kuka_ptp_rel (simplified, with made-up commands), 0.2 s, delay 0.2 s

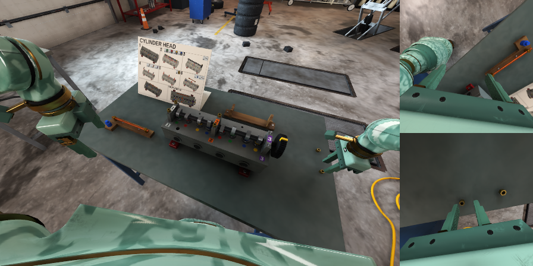R joints 102 75 -121 101 108 -76 -28, 409 -447 43, 0 1 -100, 97 -26 0, 34. L joints 119 86 -103 140 137 -117 23, 301 338 216, 0 0 -100, 94 34 0, 92. Torso joints 353. Base. Camera 134 11 530, 59 9 -80, 15 -99 0

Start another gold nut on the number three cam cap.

R: PTP_REL {A1 -1.47, A2 -0.01, A3 -0.13, A4 0.09, A5 -1.83, A6 2.27, A7 -0.98}
L: PTP_REL {A1 0.02, A2 0.08, A3 0.01, A4 0.06, A5 0.02, A6 -0.03, A7 0.01}
